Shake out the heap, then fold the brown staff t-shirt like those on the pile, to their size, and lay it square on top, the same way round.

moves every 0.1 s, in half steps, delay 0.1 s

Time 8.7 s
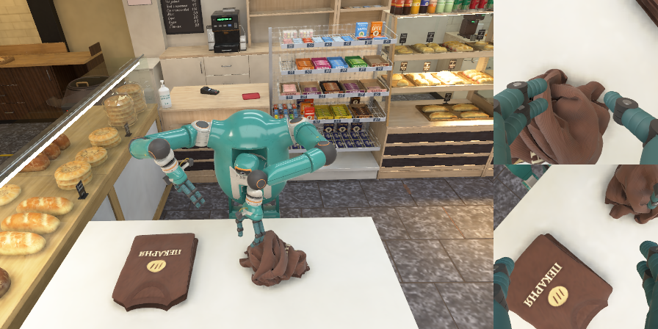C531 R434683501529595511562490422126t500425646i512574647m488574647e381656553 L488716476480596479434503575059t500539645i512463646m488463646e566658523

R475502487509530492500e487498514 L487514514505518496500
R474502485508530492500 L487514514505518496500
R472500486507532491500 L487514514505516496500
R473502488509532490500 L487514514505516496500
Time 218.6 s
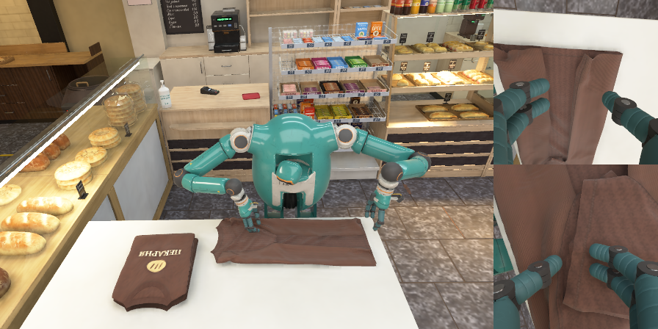C531 R498751530537593499466513407029t500476645i512523646m488522647e415711571 L613722497485599501495500400055t500537645i512465647m488465647e674689544

R502470499506486501500t500494500i500505500m500506500
R500454480497476502500t500495500m500505500
R498448471492472503500
R500450470491470505500
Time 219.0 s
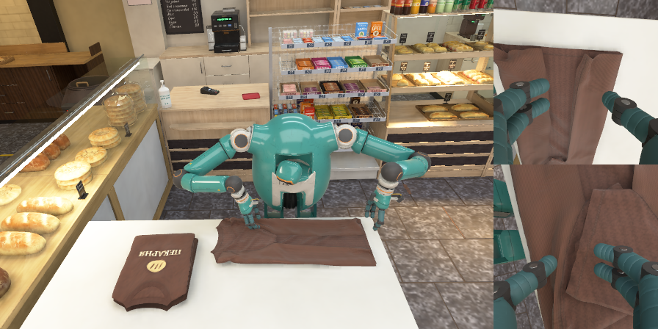C531 R498742528536593504480512403040t500471645i512527646m488528647e416706563 L613722497485599501495500400055t500537645i512465647m488465647e674689544

R504456459490470503500
R512464447488468504500
R516468442488466504500
R516468442488468504500
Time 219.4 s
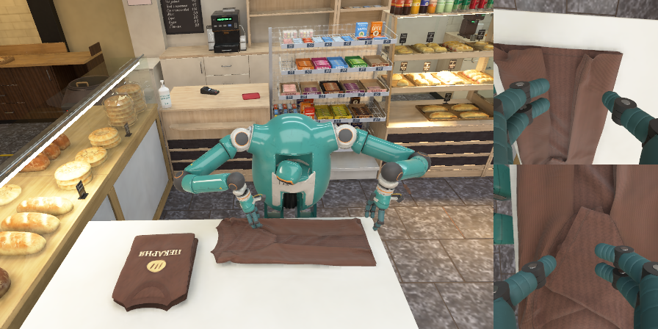C531 R500734517532595505504504400040t500471645i512528646m488528647e421703551 L613722497486599501495500400055t500537645i512465647m488465647e674689544

R514468443488468504500
R514468443485468504500
R514468443485468504500
R513468442488468504500
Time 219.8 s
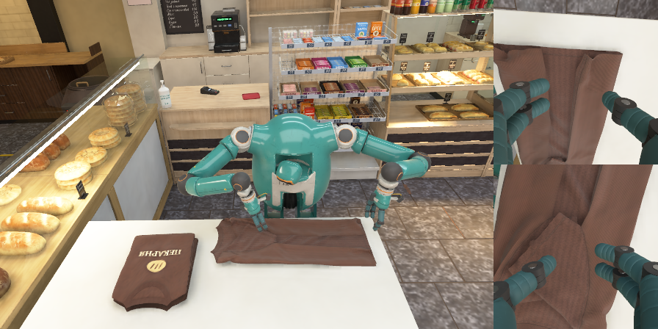C531 R503727505528596502528494404040t500471645i512528646m488528647e428699540 L613722497486599501495500400055t500537645i512465647m488465647e674689544

R515468441488468504500e528462458
R516466442485468504500e525454460
R514466443485468504500
R512472447488470504500
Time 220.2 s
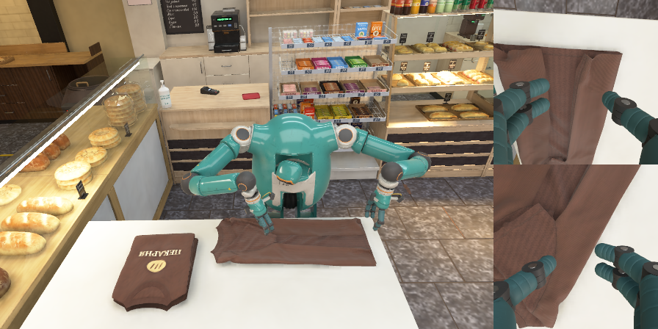C531 R506720492525597500550487415040t500471645i512528646m488528647e435691531 L613723497486599501495500400055t500537645i512465647m488465647e674689544

R507480467491480502500
hold
R500500500
hold
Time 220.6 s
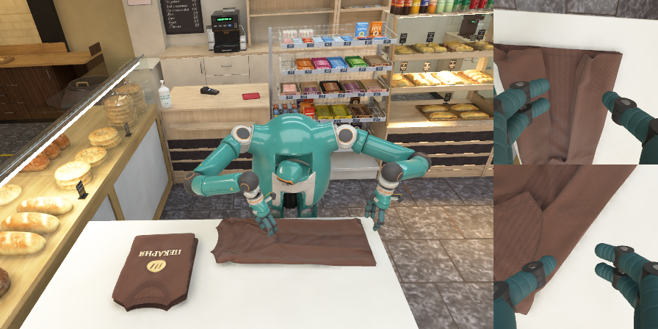C531 R507717488524597499558485420040t500471645i512528646m488528647e437689528 L613722497485599501495500400055t500537645i512465647m488465647e674689544

hold
B498503502
B496509504
B493515507
B490521510
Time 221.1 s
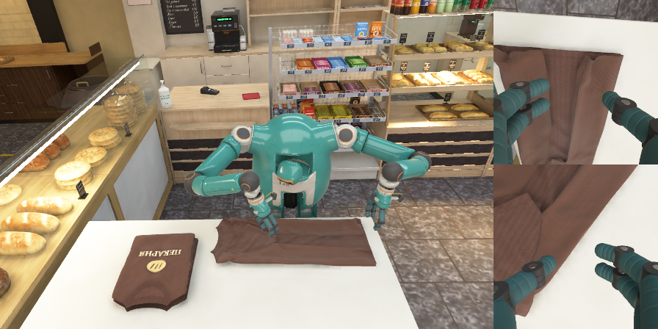C531 R510718488524597499558484420040t500471645i512528646m488528647e441689529 L615722498486599501495500400055t500537645i512465647m488465647e678689547

B487526512
B485530514
B483532515
B483534516
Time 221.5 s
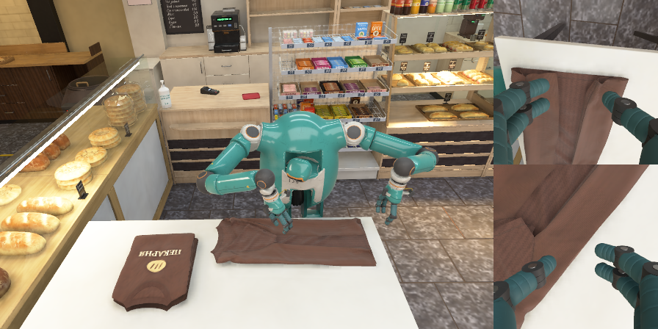C531 R527718492524597500561484423040t500471645i512528646m488528647e457689530 L632722506485599500499500400055t500537645i512465647m488465647e692689559

B483534516
B483534516
B484532516
B485530514
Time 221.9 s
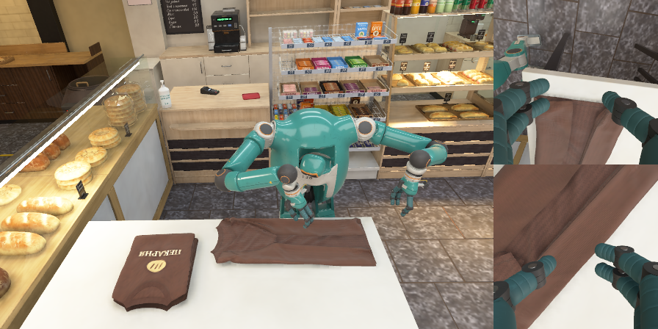C531 R547718498524597501565485426040t500471645i512528646m488528647e475689532 L651722517485599499504500400055t500537645i512465647m488465647e709689572

B487526512
B489521510
B492515508
B496509505
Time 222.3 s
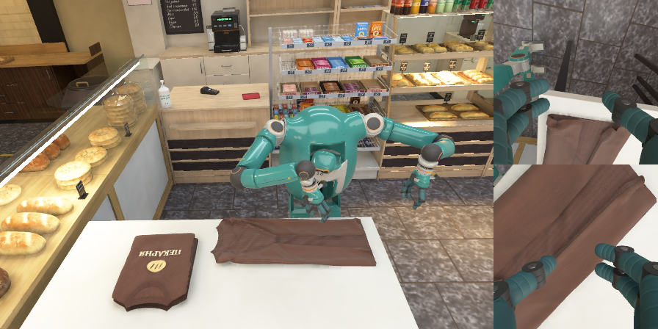C531 R562717503524597502568485428040t500471645i512528646m488528647e487689535 L665722526485599499508500400055t500537645i512465647m488465647e719689582

hold
hold
hold
hold
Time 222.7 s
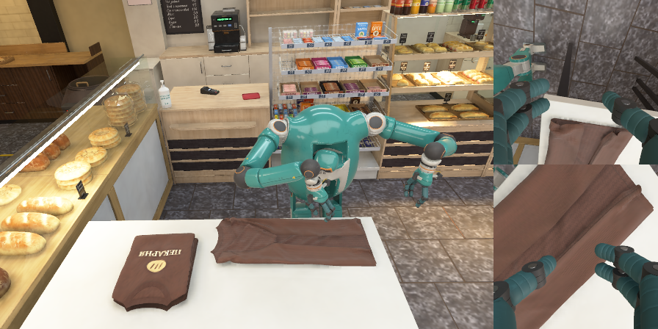C531 R563718504524597502568485428040t500471645i512528646m488528647e488689534 L666722527485599499508500400055t500537645i512465647m488465647e720689583

hold
hold
hold
hold
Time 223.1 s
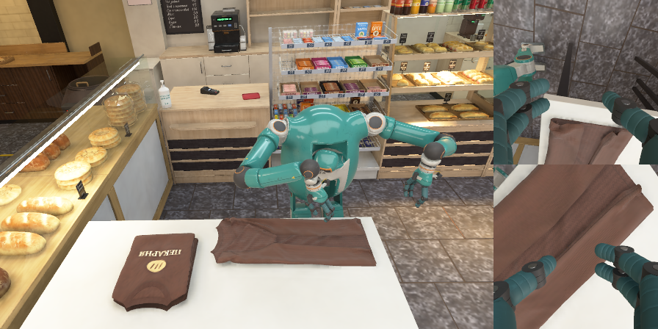C531 R563717504524597502568484428040t500471645i512528646m488528647e488689534 L666722527485599499508500400055t500537645i512465647m488465647e720689583

E510498
E535494
E568489
E598485
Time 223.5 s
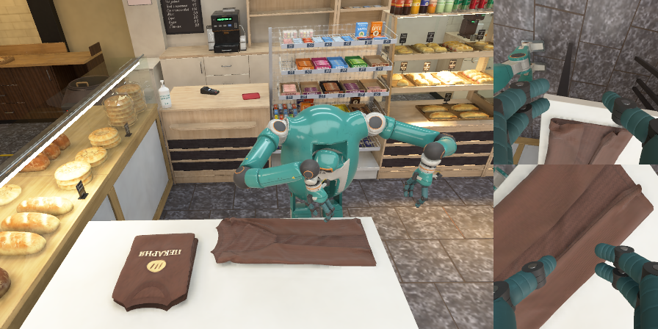C531 R563717504524597502568484428040t500471645i512528646m488528647e488689534 L666722527485599499508500400055t500537645i512465647m488465647e720689583

E614483
E612483
E591486
E557491
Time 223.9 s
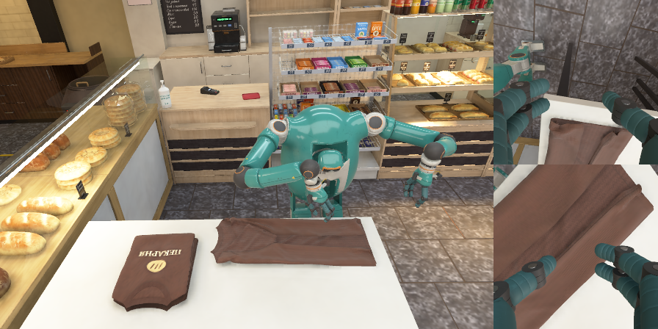C531 R563717504524597502568484428040t500471645i512528646m488528647e488689534 L666722527485599499508500400055t500537645i512465647m488465647e720689583

hold
hold
hold
hold
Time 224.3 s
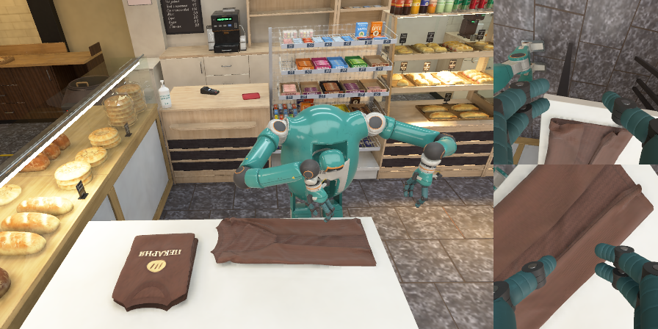C531 R563717504524597502568484428040t500471645i512528646m488528647e488689534 L666722527485599499508500400055t500537645i512465647m488465647e720689583

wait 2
R515508494500494502500t500499500i500501500m500501500 L486506502498514500500t500496500i500504500m500505500e499494494
R531516487499488504500 L469514503496530497500t500495500i500505500e496490485
R537520484499484506500 L463516502496536497500i500505500m500505500e491496480
R535518484497484506500 L464514500496534499500i500502500e489496480
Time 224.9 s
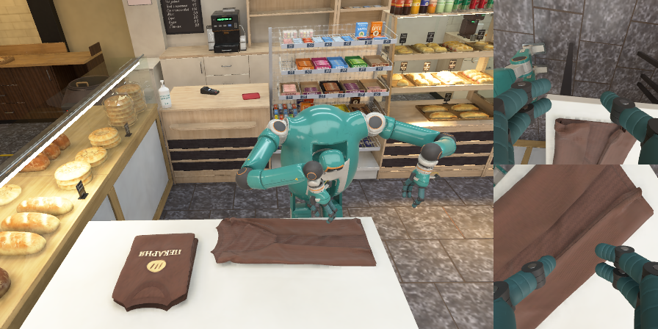C531 R567720502522597503572486433042t500470645i512528646m488529647e494689531 L662724528487599499494498400048t500533645i512468647m488468647e719688580

R535518484497486506500 L465516504498534500500t500489498i500509498m500509498e491494480
R535522486499486506500 L465518504498534498500t500496499i500503499m500504499e489502478
R535520486499484506500 L463516502496534497500t500490498i500509498m500509498
R537516484497484506500 L463514502496534499500t500504501i500497501m500497501
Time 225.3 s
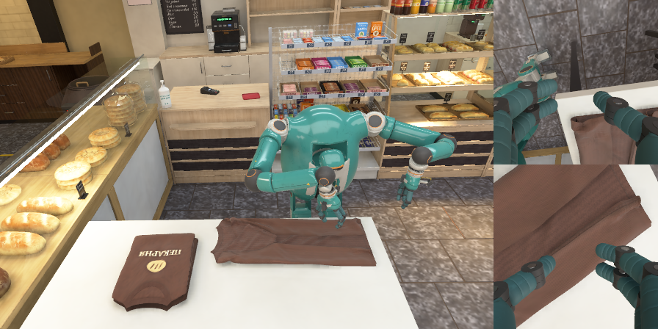C531 R575724499517598504580489441042t500470645i512528646m488529647e503689528 L655728528488599500469496405035t500526644i512474646m488474646e716689575

R537520484497486506500 L465516504496536499500
R535520486497486504500 L465516504496536499500
R535520486497486504500 L465516504496534497500
R535520486497484506500 L463516502496534497500
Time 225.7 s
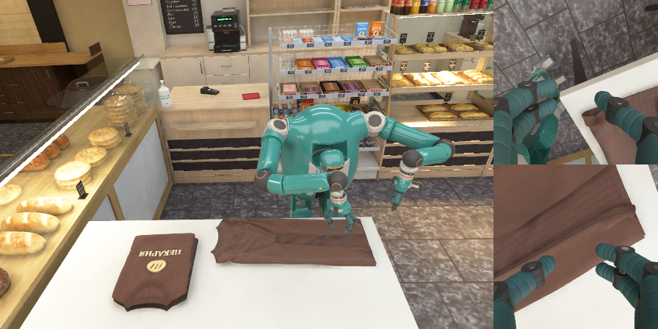C531 R582728495513599505587491451042t500470645i512528646m488529647e512689526 L647731529489599501445494417040t500529645i512472646m488472647e712692570

R535518484499484506500 L463516502496534499500
R535518484499486506500 L465516504498534500500
R537518486497486506500 L465514504496534497500
R535520486497486506500 L463516502496534497500e480500474
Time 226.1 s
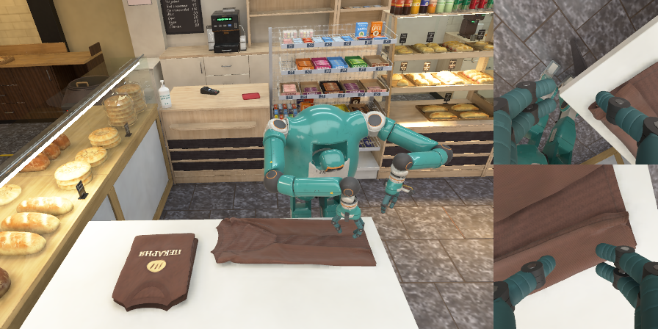C531 R590732492508600505592495461042t500470645i512528646m488529647e523688524 L639735530491600501425493434041t500530645i512471647m488472647e708695564

R535520484497486506500 L463516502496534499500e482490473
R535520486499484504500 L465516502496534499500e482496475
R535518486499484504500 L465516504496534497500e476508476
R535516484497486506500 L463514502496534497500
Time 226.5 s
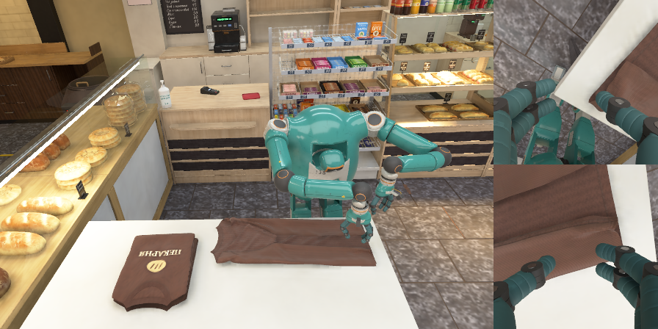C531 R598737488504600505596498472042t500470645i512528646m488529647e534688524 L631738530492600500410493456041t500530645i512471647m488472647e703695558

R535518486497486506500 L463516504498534500500
R535522486497484506500 L465518504498534500500
R537518484497484506500 L465514504496534499500
R537518484497486506500 L465514502496534497500
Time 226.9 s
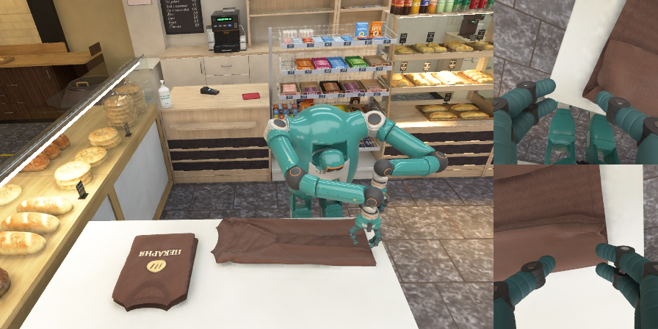C531 R606741485499600504599502484042t500470645i512528646m488529647e547686526 L623742531494600500402494481041t500530645i512471647m488472647e697697554

R535520486497486504500 L463516504496534497500
R533518487499486504500 L467516503496532499500
R520510491499492504500 L479508503498520500500
L494502501
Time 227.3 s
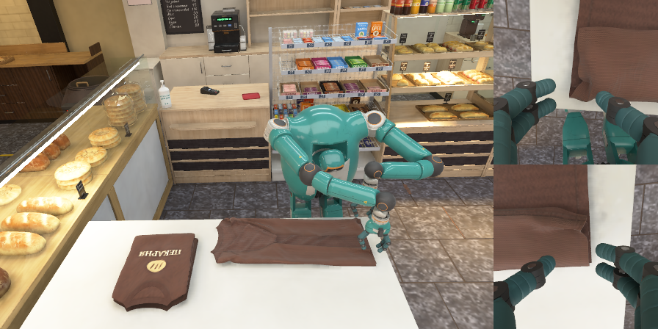C531 R613745482495600503600505494042t500470645i512528646m488529647e560684530 L616745532495600499400495505041t500530645i512471647m488472647e691699550

R500500498498500500500
hold
R498504500 L500502500
R498514502502500498500 L498514498498500500500
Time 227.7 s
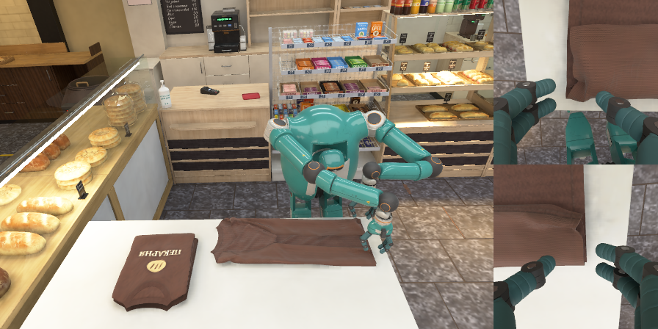C531 R613745482495600502600505494042t500470645i512528646m488529647e560684530 L616745532495600499400495506041t500530645i512471647m488472647e691699550

R496528501504500499500 L497528495496500499500
R496534499505500497500 L495536495494500497500
R496534499 L495534495
R496528499502500498500 L496528497
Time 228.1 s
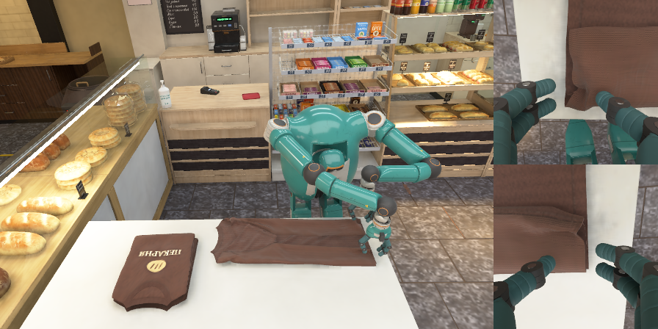C531 R612751482497600505600504494042t500470645i512528646m488529647e560688530 L615751531496600496400496506041t500530645i512471647m488472647e690702551

R498522500 L500520500498500500500
R502518500 L502518502
R500518500 L500518500
L500512500
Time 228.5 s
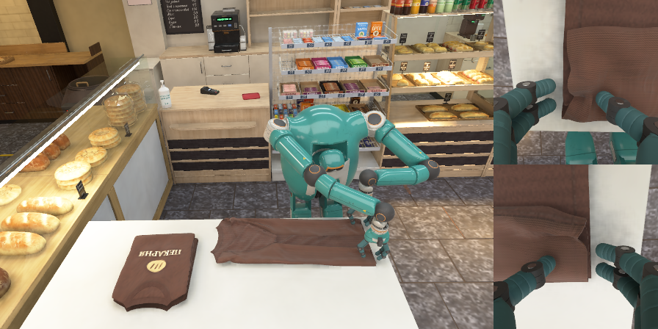C531 R612756482497600506600503494042t500470645i512528646m488529647e562689532 L615756531496600495400497506041t500530645i512471647m488472647e690704552

R500504500
hold
Lm500499500
Rt500504500i500496500m500495500 Lt500497501i500504500m500504500
R498500500t500505500i500495500 L498502500t500496500i500505500m500505500
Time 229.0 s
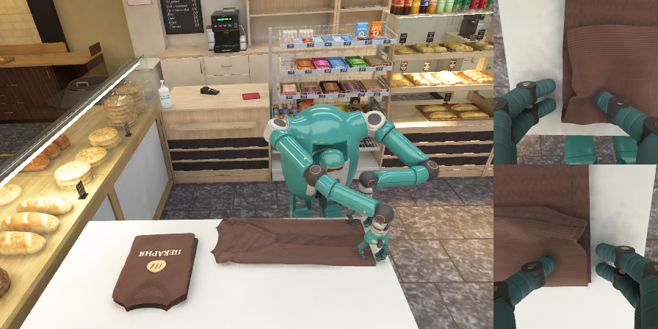C531 R612757482497600505600503494040t500471645i512528646m488528647e562690532 L615756531496600495400497506040t500529645i512472647m488472647e690705552

Rt500505500m500494500 Lt500496500i500505500
R496500499t500505500i500495500m500494500 L498502500t500495500i500505500m500505500
Rt500505500i500495500m500494500 L498500500t500495500i500505500m500505500
R498500500t500505500i500495500m500494500 L496500499t500495500i500505500m500505500
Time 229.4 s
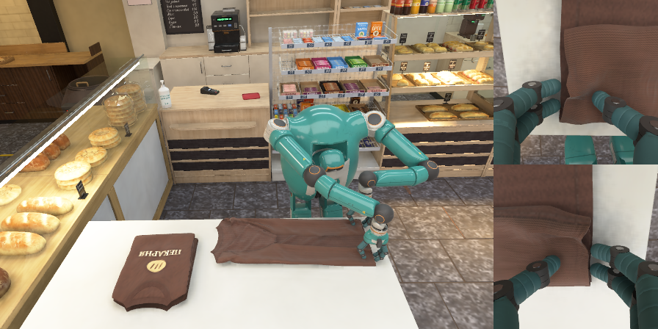C531 R611757482497600505600503494028t500477645i512522646m488521647e561690531 L614756531496600495400496506029t500524645i512478647m488478647e689705551

R498500500t500505500i500495500m500494500 Lt500495500i500505500m500505500
R496500499t500505500i500495500m500494500 L498502500t500495500i500505500m500505500
Rt500505500i500495500m500494500 L498502500t500495500i500505500m500505500
R498500500t500505500i500495500m500494499 L496502499t500495500i500505500m500505500
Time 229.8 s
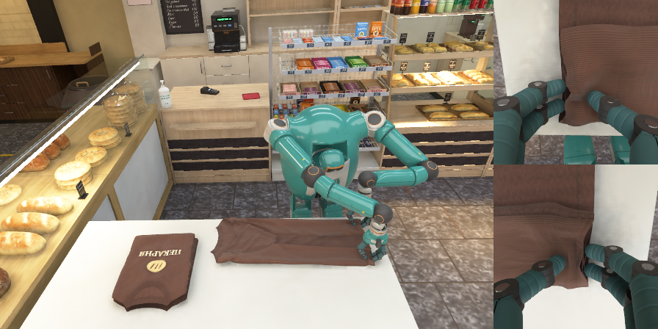C531 R611756482497600505600503494017t500482646i512516647m488515647e560690531 L614756531496600495400496506019t500520646i512483647m488483647e689705551

R498500500t500506500i500495500m500493499 Lt500495500i500505500m500505500
R496502499t500506500i500495500 L498502500t500495500i500505500m500505500
R496502499t500506500i500495500m500494500 Lt500495500i500505500m500506500
Rt500507499i500494500m500495500 L498502500t500494500i500506500m500506500
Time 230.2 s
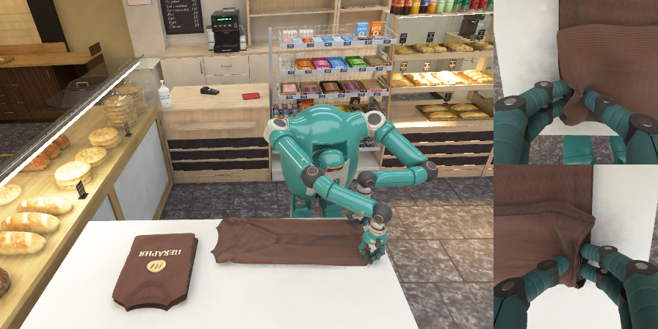C531 R610756482497600505600503494008t500486647i512512647m488510647e559690530 L613756531496600495400496506010t500515646i512488647m488488647e688705551

R498502500t500502499i500494499m500494499 Lt500496499i500506499m500507499
Ri500493499m500492499 L500502500t500499499i500507499m500507499
Ri500493499 Lt500500499i500507499m500507499
R498502500i500493499m500492499 Lm500507499
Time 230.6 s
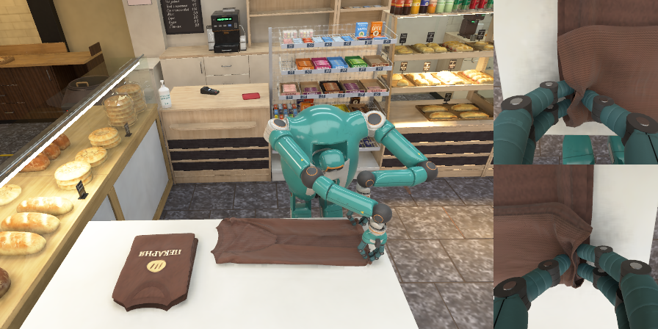C531 R610756482497600505600503494006t500485647i512508647m488507648e558690530 L613756531496600495400497506004t500515646i512493647m488493647e688705551

Ri500493499m500497498 Li500506499m500507499
Rt500504498i500498499m500495498 Lt500493497i500505497m500505497
Rt500515494i500491495m500488494 Lt500481492i500513493m500513493
Rt500525488i500483491m500480490 Lt500472486i500520489m500520489
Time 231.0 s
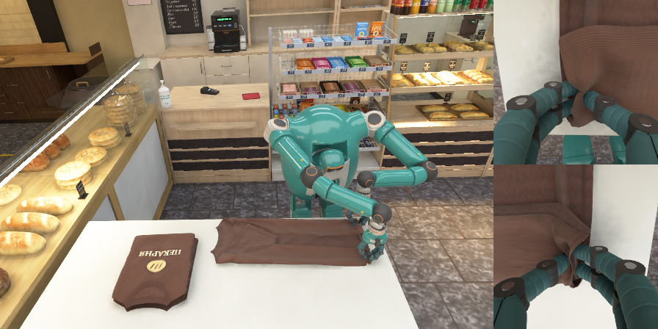C531 R610756482497600505600503494004t500484646i512505647m488506648e558690530 L613756531496600495400497506002t500515645i512496646m488496647e688705551

Rt500531483i500478488m500475486 Lt500471484i500521488m500522487
hold
Rt500527484 Lm500521488
Ri500481489
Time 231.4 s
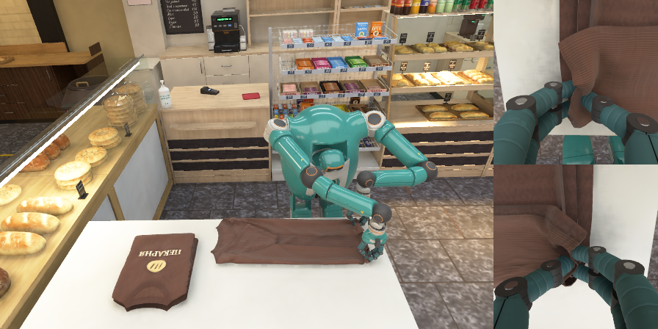C531 R610756482497600505600503494000t500489645i512502646m488503646e558690530 L613756531496600495400497506000t500513645i512497646m488496646e688705551

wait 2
R490490500 L492486501501500504500
R481474503498500498500 L482472501501500506500
R475466502 L476464500499500506500
R475464502498500498500m500479488 L476464500501500506500
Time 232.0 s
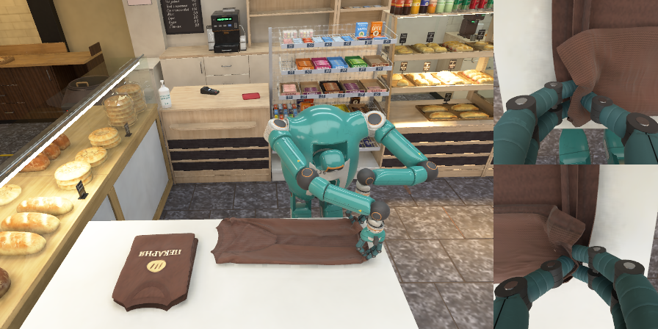C531 R606751482498600504600502494000t500490645i512502646m488502646e550690527 L609751531493600495400493506000t500512645i512497646m488497646e687704549

R478464500498500498500e458484487 L478464500501500508500
R480466501498500498500 L480466501501500508500
R478466500498500498500 L479466503501500506500
R479468503498500498500 L480468501501500506500
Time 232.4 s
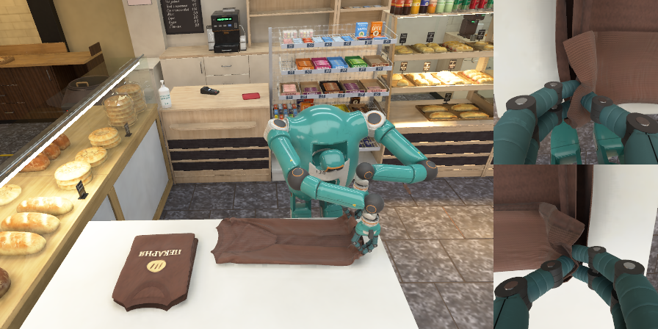C531 R602744482500600502600500494000t500490645i512502646m488502646e542687525 L605744531488599495401488506000t500512645i512497646m488497646e684701547

R486480502 L486480502
hold
hold
hold
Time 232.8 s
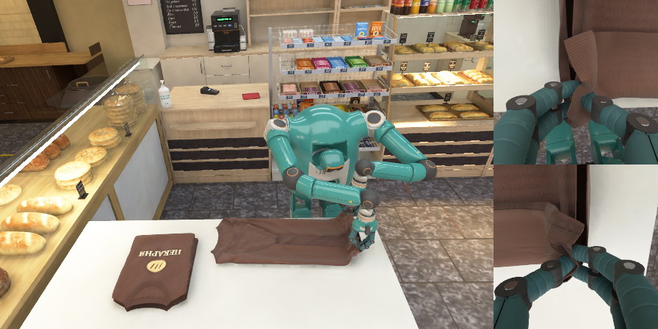C531 R600741483500600502600500494000t500490645i512502646m488502646e539687524 L603741532486599496401486506000t500512645i512497646m488497646e683700546

hold
hold
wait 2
R480480501496500499500 L480480501499500504500
R457460503494500501500 L457462501501500508500
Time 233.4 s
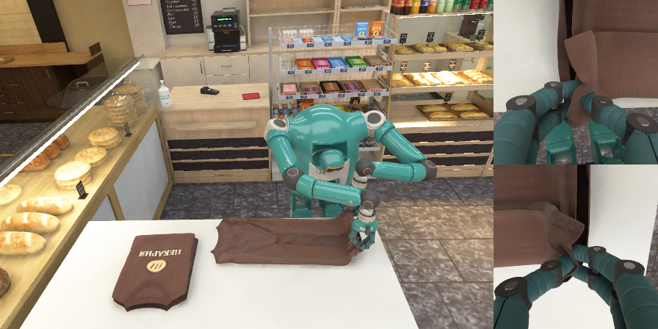C531 R599740483500600501600500494000t500490645i512502646m488502646e537686524 L601740532485599496401485506000t500512645i512497646m488497646e682700545

R443454503494500501500 L445454503500502510500
R445458503496500501500 L445454503500500510500
R449454504494500499500 L449454502500500510500
R449454504494500499500 L449454502501500508500
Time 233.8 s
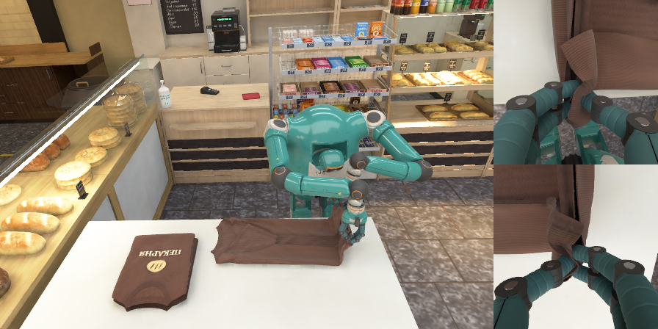C531 R587729483500600496600500494000t500490645i512502646m488502646e523683523 L590729532478597496403478506000t500512645i512497646m488497646e674697540

R447456503494500501500 L447454503501500508500
R447454503496500501500 L447454503500500510500
R449454504496500501500e448468506 L449456504500500510500
R449454504494500501500e446454509 L449456502500500510500
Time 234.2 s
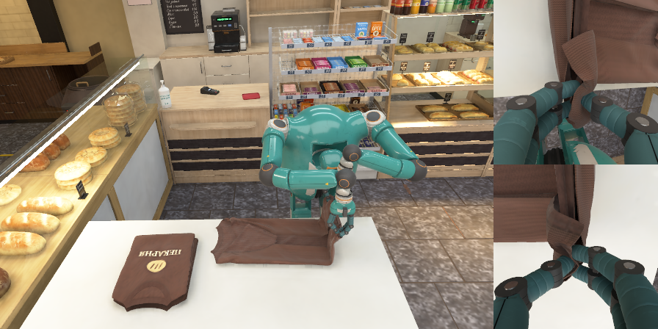C531 R575719484500600491600500494000t500490645i512502646m488502646e512678524 L578719533471596496404472506000t500512645i512497646m488497646e665692536

R447458503e447458512 L449458502500502510500
R447458503496500499500 L447458503501502508500i500520489
R447464503e455474515 L447462503501500508500
R447460503498500502500e454460519 L447460503501500508500
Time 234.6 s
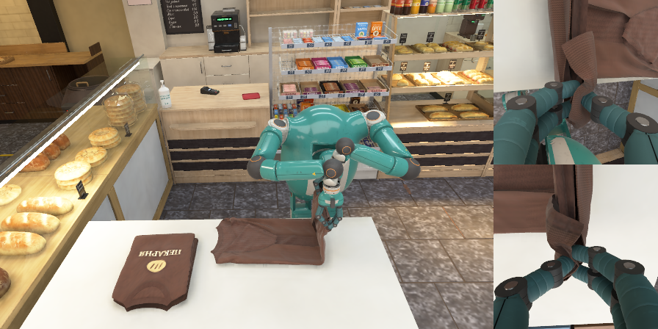C531 R563711485500599488600500494000t500490645i512502646m488502646e501671527 L566710534465594497406466507000t500512645i512497646m488497646e655688533

R447460503496500501500e456460521 L449460504501500508500
R449462504 L449462502501500508500
R447460503498500500500 L447460501501500508500
R447460503498500500500 L447462503501500508500
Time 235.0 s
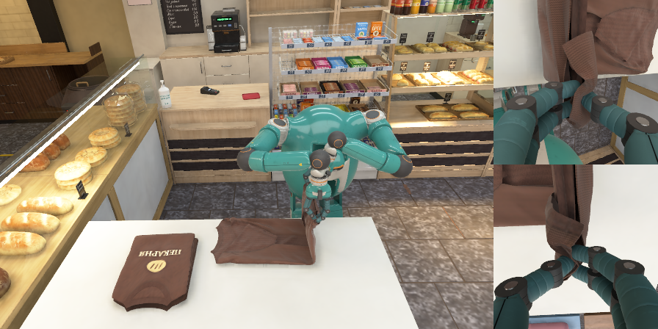C531 R552702485499599486600500494000t500490645i512502646m488502646e491664531 L555702534460592498408460507000t500512645i512497646m488497646e645682532

R447460503498500500500 L449462504500500510500e456482499
R447460503498500502500 L449460504498500510500e455482501
R447462503496500501500e464464531 L447460501499500508500
R451462502e466460533 L451464502501500508500
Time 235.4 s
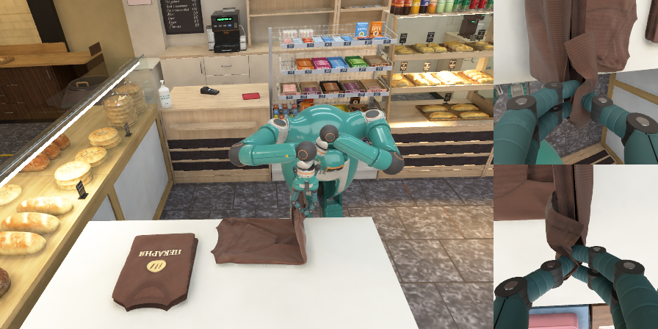C531 R540693486499599483600500494000t500490645i512502646m488502646e483659537 L543693535455589497411455507000t500512645i512497646m488497646e636678532

R469476501 L471478503
R490496500 L492494501
hold
hold
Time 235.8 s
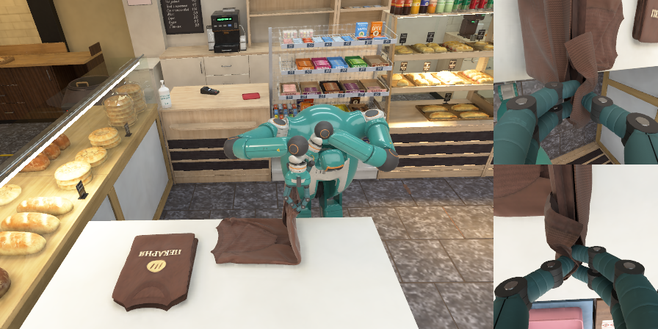C531 R536690486499599483600500494000t500490645i512502646m488502646e481656539 L539690535453588498412453506000t500512645i512497646m488497646e633676533

hold
hold
L500500500
hold
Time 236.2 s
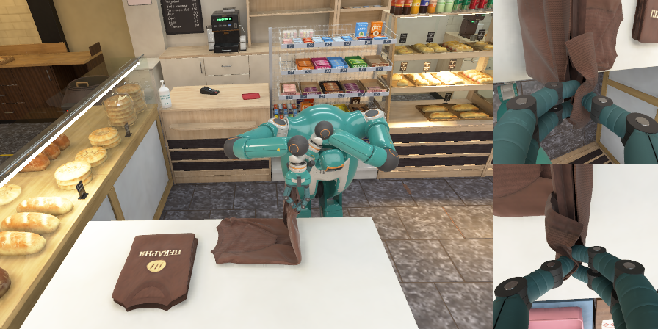C531 R536690486499599483600500494000t500490645i512502646m488502646e481656539 L539690535453588498412453506000t500512645i512497646m488497646e633676533

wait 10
L502500500
R502500500 B500499500
R504500499 L504500499 B500497500
R506500499 L506500499 B500497500
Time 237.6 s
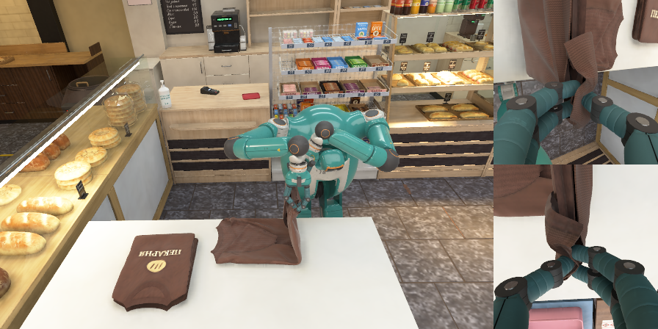C531 R537690486499599483600500494000t500490645i512502646m488502646e481656539 L540690535452588498412453507000t500512645i512497646m488497646e633676533

R506500499 L506500501 B499497500
R508500499 L508500501 B499496500
R510500502 L510500500 B500495500
R510500500 L510500500 B500494501
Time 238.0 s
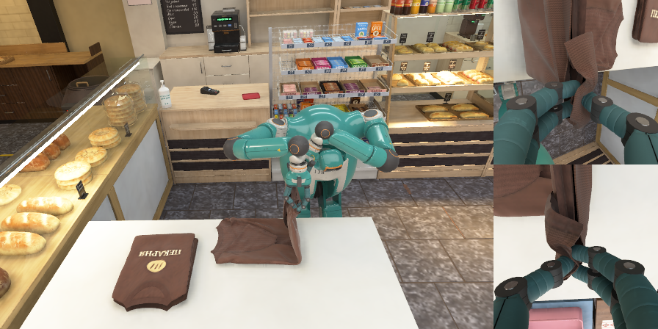C531 R536690487499599483600500494000t500490645i512502646m488502646e480656538 L540690535452588498412453507000t500512645i512497646m488497646e633676532

R511502498 L511500498 B499494501
R512500500 L514500498 B499493500
R516498503 L516498503 B499493500
R516498501 L514500502 B499492500
